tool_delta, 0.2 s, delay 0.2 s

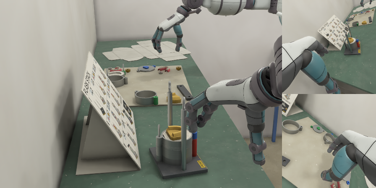R 112 456 1771, -3 100 -1, -98 -3 -18, 67, tips 21 14 153, 30 101 155, 5 101 154. L 154 358 669, -4 97 23, 69 19 -70, 119, tips 22 14 152, 30 -130 154, 6 -130 154. Base. Camera 620, -1 36 93, 100 4 0

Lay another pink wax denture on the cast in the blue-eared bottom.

R399476525499500494501t499500500i500500500m500500500 L500500500500500500500 B500500500
